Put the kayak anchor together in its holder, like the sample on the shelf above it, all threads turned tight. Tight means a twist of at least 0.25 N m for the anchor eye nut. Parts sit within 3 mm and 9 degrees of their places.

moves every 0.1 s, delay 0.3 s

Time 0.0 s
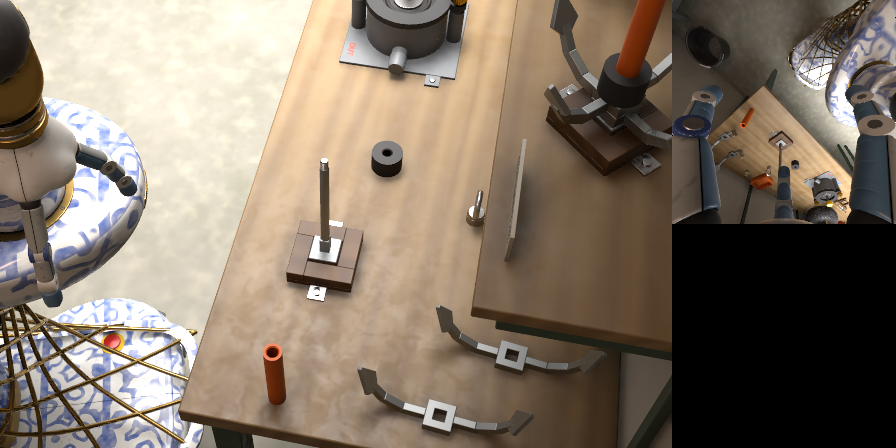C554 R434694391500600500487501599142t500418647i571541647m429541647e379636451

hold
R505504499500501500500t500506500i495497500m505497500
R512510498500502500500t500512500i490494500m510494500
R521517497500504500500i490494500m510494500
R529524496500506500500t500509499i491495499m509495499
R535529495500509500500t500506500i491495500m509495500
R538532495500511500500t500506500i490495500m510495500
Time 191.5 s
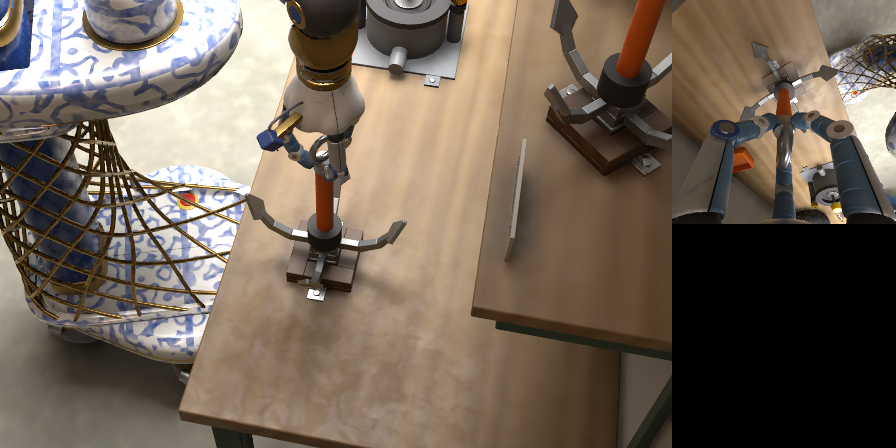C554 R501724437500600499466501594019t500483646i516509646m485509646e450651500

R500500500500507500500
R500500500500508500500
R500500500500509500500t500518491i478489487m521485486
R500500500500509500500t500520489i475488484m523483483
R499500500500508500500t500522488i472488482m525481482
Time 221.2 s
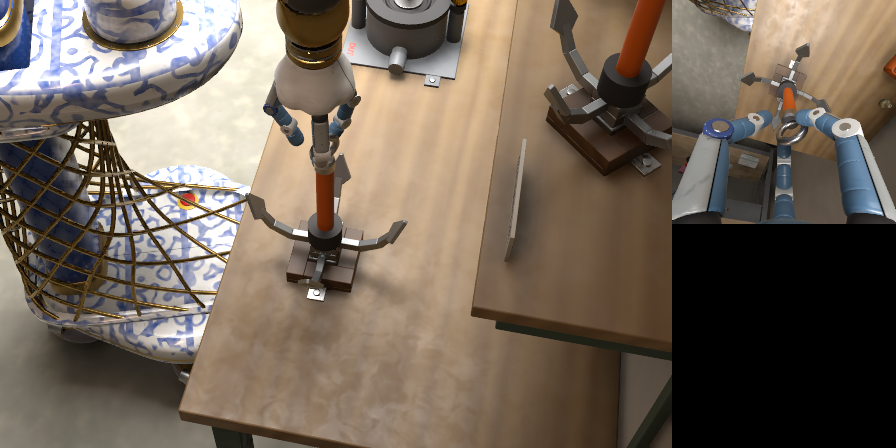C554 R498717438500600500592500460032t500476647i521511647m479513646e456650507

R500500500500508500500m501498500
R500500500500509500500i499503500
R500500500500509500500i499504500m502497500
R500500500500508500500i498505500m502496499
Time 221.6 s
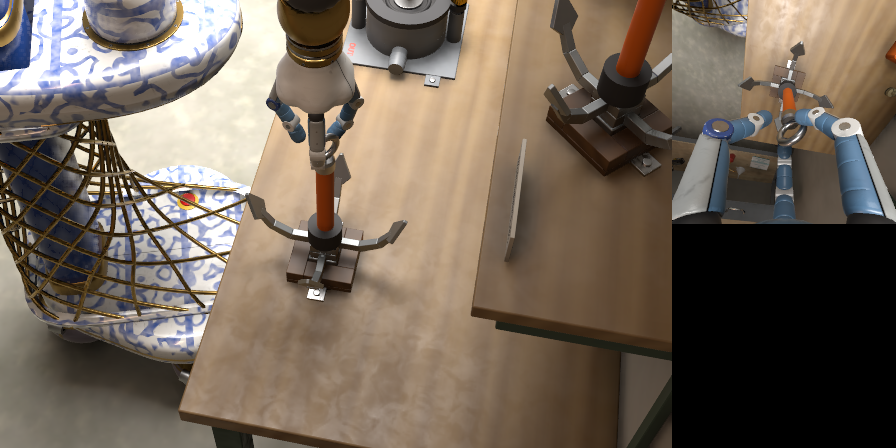C554 R499717438500600500587500450033t500476647i522510647m478514647e456650508

R501500501500508500500i498506500m502495499
R501500501500506500500i497506500m502494499
R500500500500504500500i497507500m503493499
R500500500501503500500i497507500m503492498
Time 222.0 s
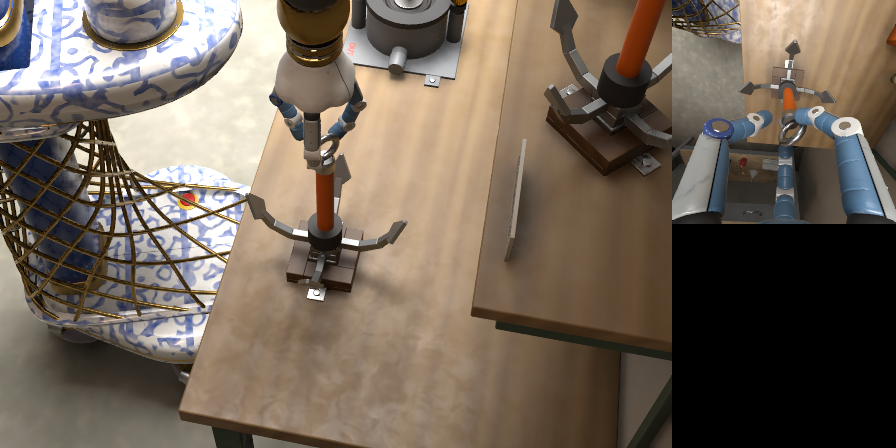C554 R499717438500600500581500441034t500476647i522509646m478515647e457650508

R500501500501503500500i496508500m504491498
R500501500500503500500
R499500500500503500500i495508500m505490497
R500500500500499500500i494509500
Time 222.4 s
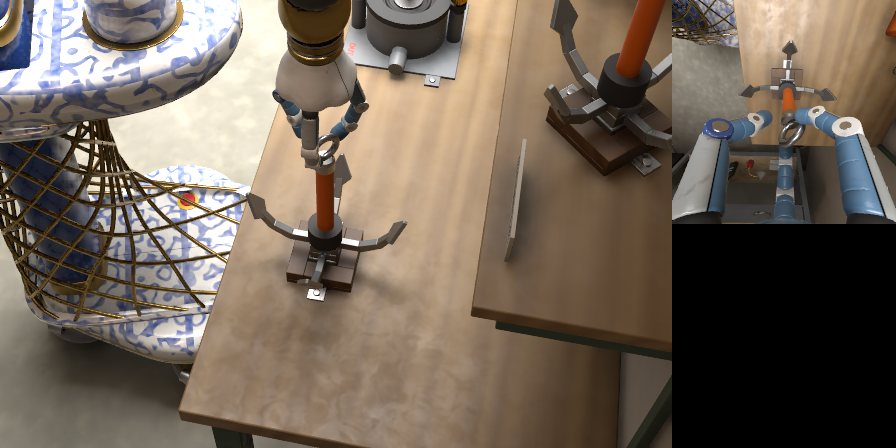C554 R499717439501600501576500436035t500476647i523510646m477516648e457650508

Rm506490497
Ri498499500m505494497
Ri502495500m504496498
Ri503494500m503498498
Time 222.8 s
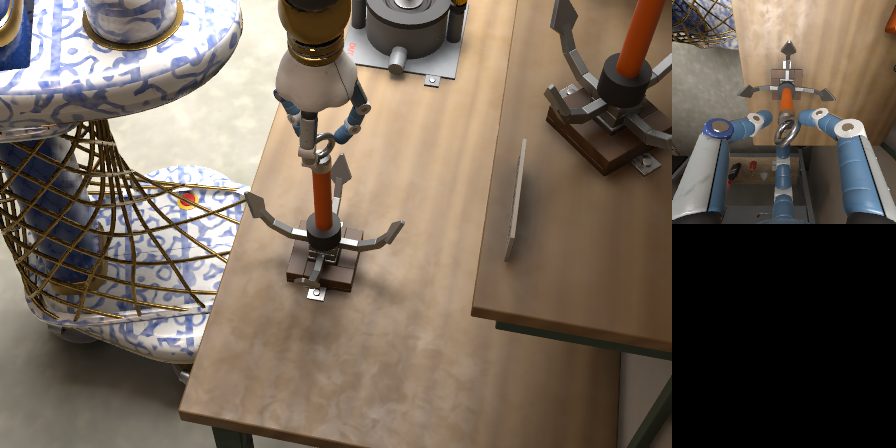C554 R499717439501600501576500435033t500476647i519518647m479510646e457650508

R500498500499501499500t500497500i505497500m499500499
R500496499496504495500t500491500i510502500m492505500
R499493499492506492500i508503500m490506501
R498492499491507491500m490507501
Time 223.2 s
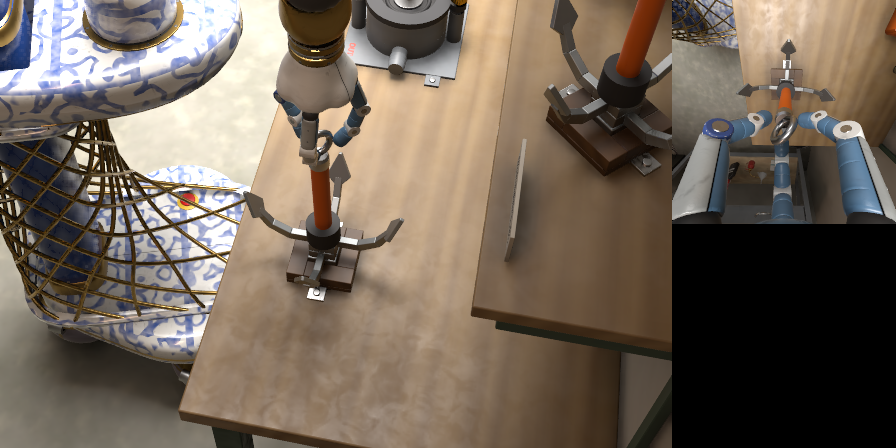C554 R499717439501600500576500435030t500476647i521514647m481508645e457650509

R498493500490507490500m493505501
R499495500490507491500m498503501
R499495501490507491500
R500496501490507491500
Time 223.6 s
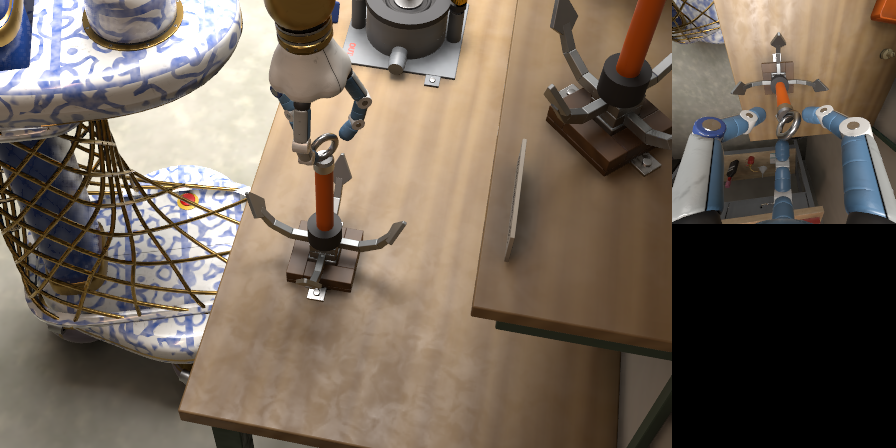C554 R499715438510599491570487430047t500468647i528516647m473513646e452645514

R499497501489507492500t500504500i496498500m503499500
R499499501489507492500t500505500i495498500m505498500
R500500501489507493500
R500501501489507493500t500504498i495497498m506497498
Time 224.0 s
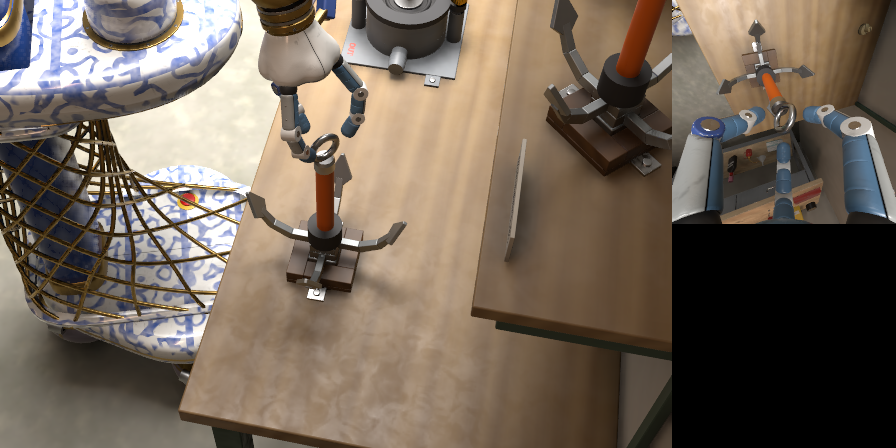C554 R499713438522594475559467427050t500467647i529516647m471516647e444640522

R501501501488507493500t500501500i499499500m501499500
R501500501488507494500
R501500501488507494500t500499501
R501499500488508494500
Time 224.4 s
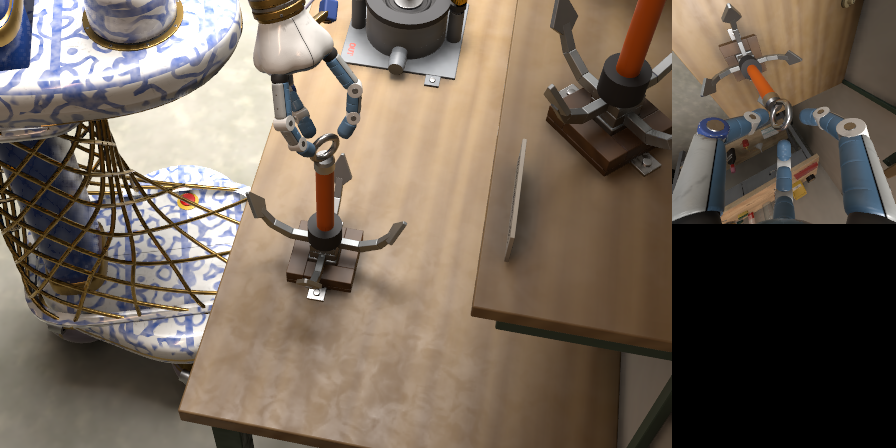C554 R499712438529586458547449428040t500472646i524514647m475514646e437637529

R502498500489507495500
R502498501494503497500
hold
hold
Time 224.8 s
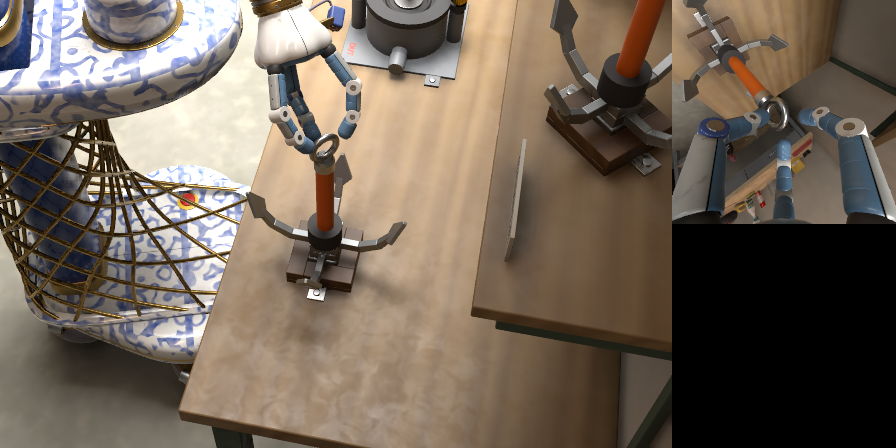C554 R500712438531572438532431435040t500472647i524514647m475514646e431636534

hold
hold
R502500496498501500500
R504501493497502499500
R504502492497503499500
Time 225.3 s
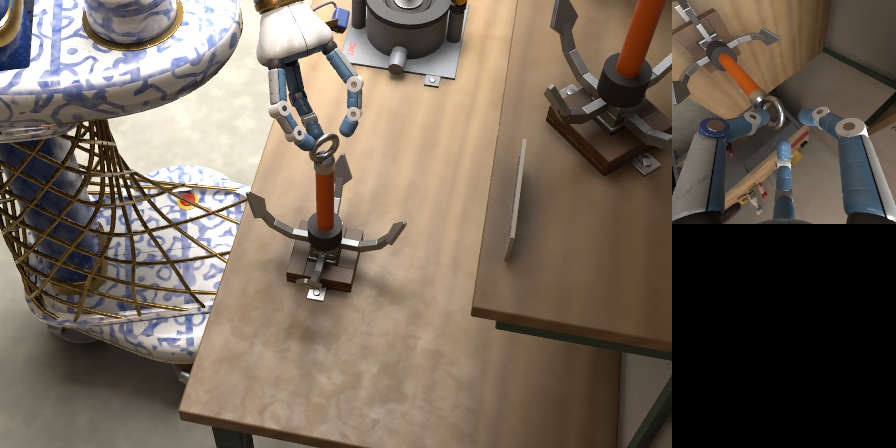C554 R500711438532570436530429437040t500472647i524514647m475514647e431636534

R503502492497504499500
R503501492497505499500
R503501492498505499500
R502502493498506499500
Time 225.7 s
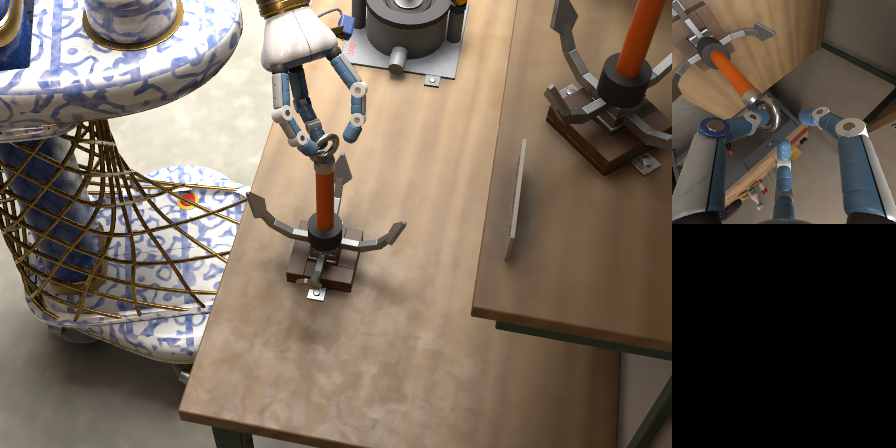C554 R502712435530567432527426439040t500472647i524514647m475514647e435636533

R502501493497507499500
R502501493497508499500
R500500493497509499500
R499500495498510500500
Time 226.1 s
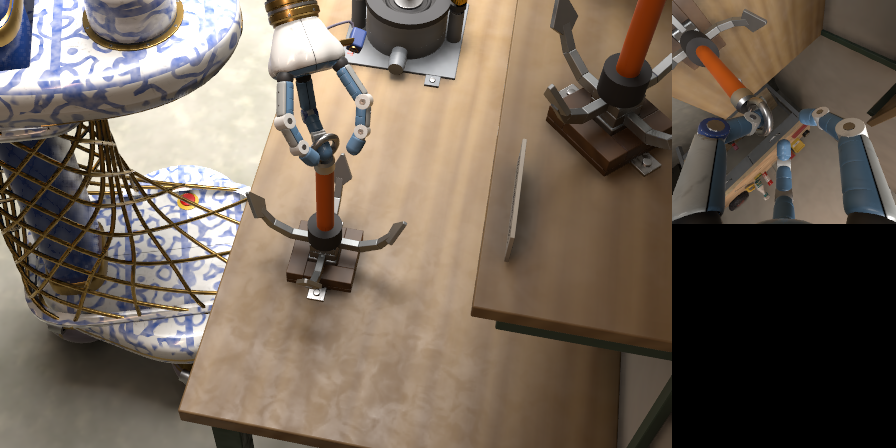C554 R503713432525565428521424439040t500472647i524514647m475514647e439637532

R498500497499511500500
R499501499500512500500
R499500500500511500500
R499500501500507500500
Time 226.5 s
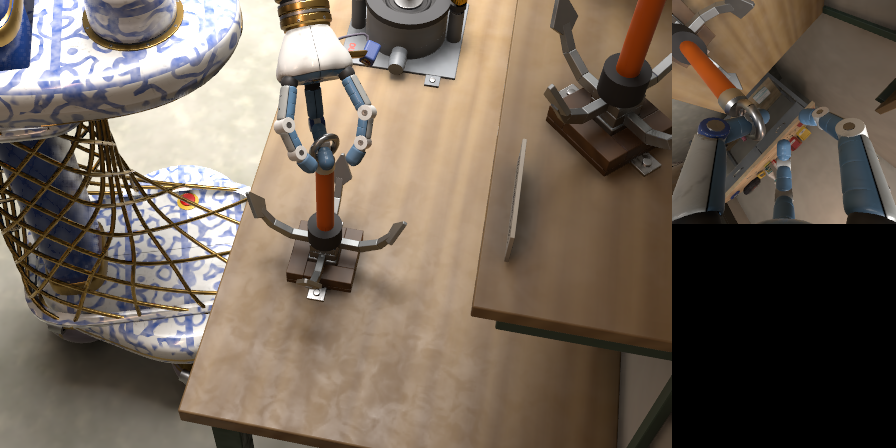C554 R502713429517562424513422439040t500472647i524514647m475514647e444638532

hold
hold
hold
hold
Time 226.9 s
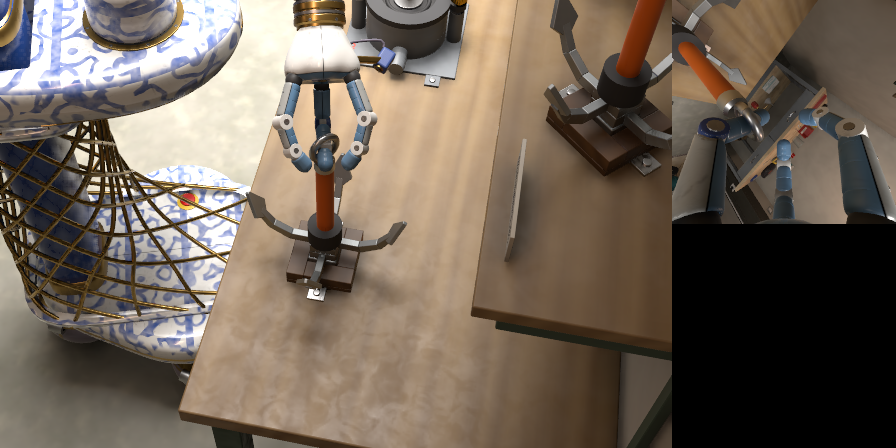C554 R502713429506562422504422438040t500472647i524514647m475514647e448639532

hold
hold
R500501499
hold
R500500500
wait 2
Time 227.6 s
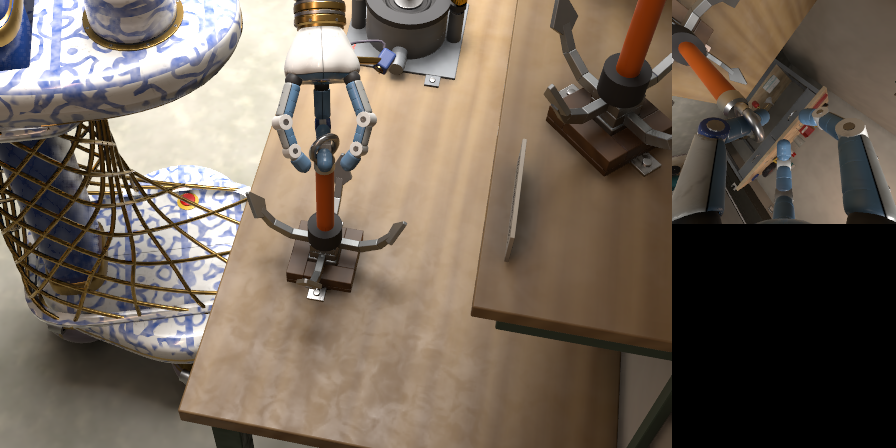C554 R502714429505562422504422438040t500472647i524514647m475514647e449639532

R499499500500503500500
R498498501501506500500
R498499501501507501500
R498500500500507500500
R499500500500507500500
R499500500500507500500
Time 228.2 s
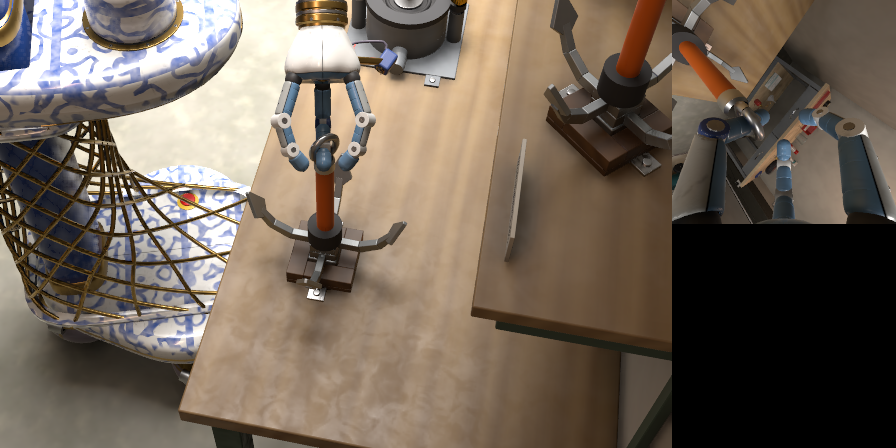C554 R501713429501563422501422437040t500472647i524514647m475514647e450640532

R499500500500507500500
R498499501500507500500
R499499501500507500500
R499500501500507500500
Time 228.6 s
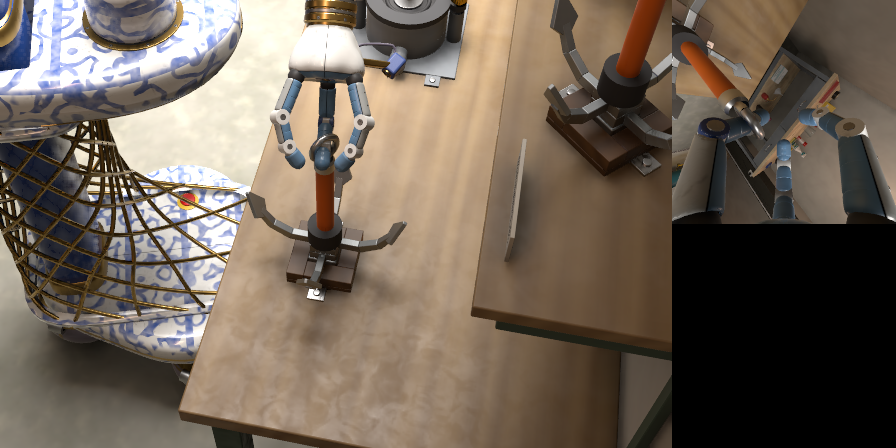C554 R500713429494563423495422437040t500472647i524514647m475514647e453641532

R499500501500507500500
R499500501500507500500
R499500501500507500500t500499500
R499500501500507500500
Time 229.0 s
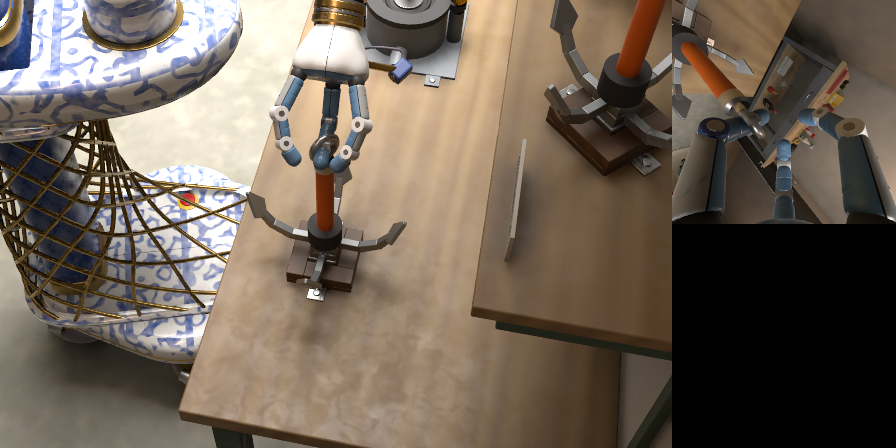C554 R499713429486563424488422438040t500472647i524514647m475514647e456642531

R499500501500508500500
R499499501500508500500
R499500501500506500500
R500500501500504500500t500498500
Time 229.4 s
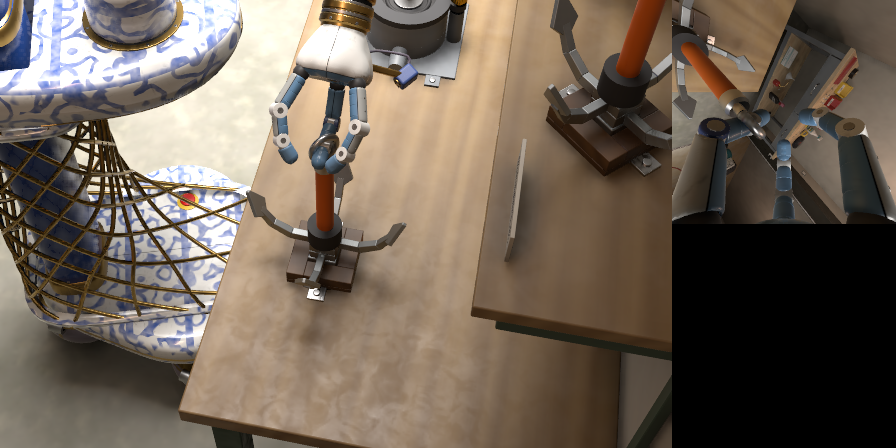C554 R498713429479563425483422439039t500473646i524514647m475514647e459644531

R500499500500499500500
hold
hold
hold
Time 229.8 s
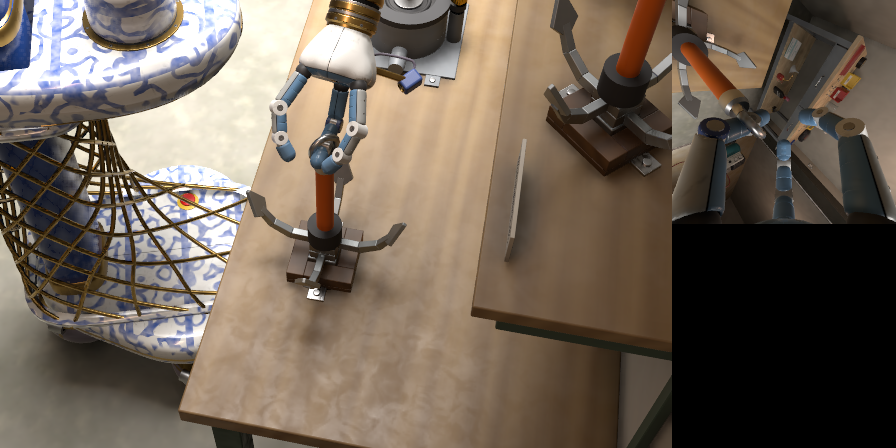C554 R498713429473563427478422441039t500473646i524514647m475514647e462645530

R500500501
R500500501500502500500t500499501
R500500501501503500500
R501500501501505501500
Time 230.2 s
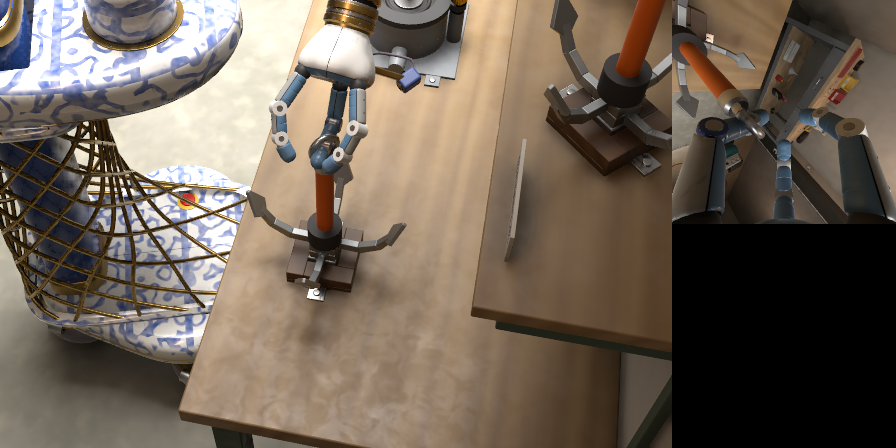C554 R498713429475563426479422441040t500472646i524514647m475514647e461645531

R500500501501505501500
R500500501500505500500
R500500501500506500500
R500500501500506500500t500497501
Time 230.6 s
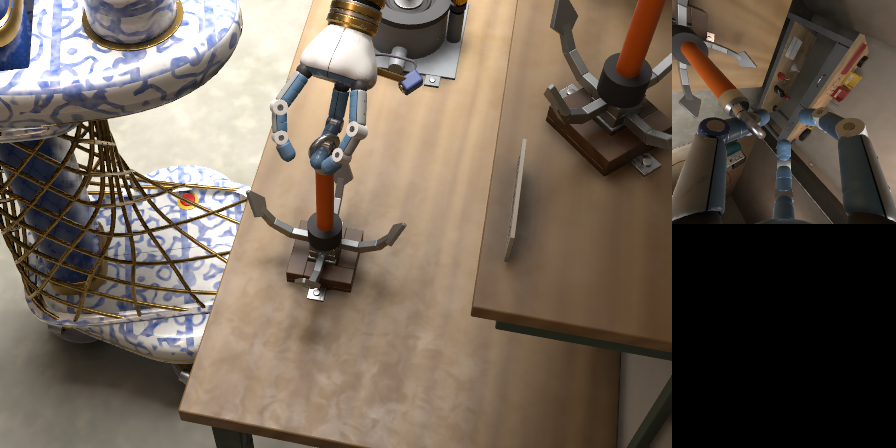C554 R498713430472563427478422441039t500473647i524514647m475514647e462646530

R500500501
R500500501501503500500
R500500501501503500500
R500500501500503500500t500497500
